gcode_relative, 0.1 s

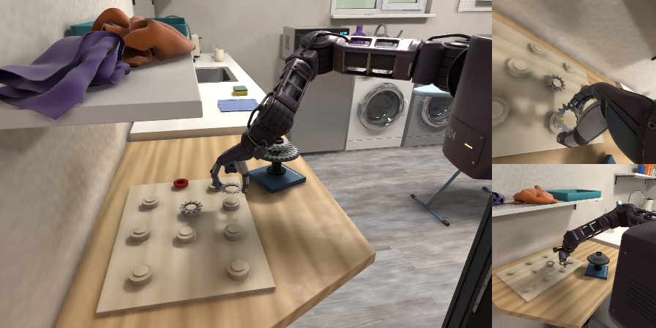R 556 -89 946, 1 -1 -100, 96 -27 1, 52, tips 13 6 104, 20 71 105, 5 72 105, -9 34 51, -18 34 46. Base. Camera 463 583 1335, 8 -90 -44, -100 -8 0

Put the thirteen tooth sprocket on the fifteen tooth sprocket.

G91 G1 X0.0 Y0.0 Z0.0 A0.0 B0.0 C0.0 S37.7
